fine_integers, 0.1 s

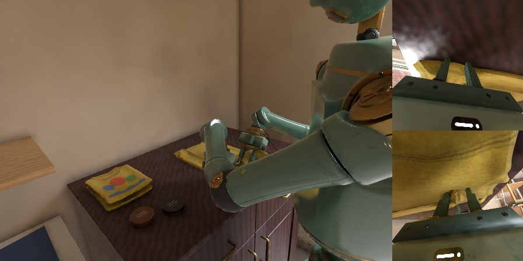R 331 -250 24, 26 56 -79, -91 42 0, 39. L 387 -127 17, -10 -22 -97, 91 -42 0, 35. Base. Camera 197 589 487, 35 -87 -35, -93 -36 -6
33106,-25009,2402,-13653,21509,4709,3856,38662,-12660,1697,25234,16133,-3113,3508,0,0,0

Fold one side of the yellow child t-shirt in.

32904,-25451,2468,-13653,21509,4706,3856,38662,-12662,1691,25238,16137,-3115,3508,1,5,1
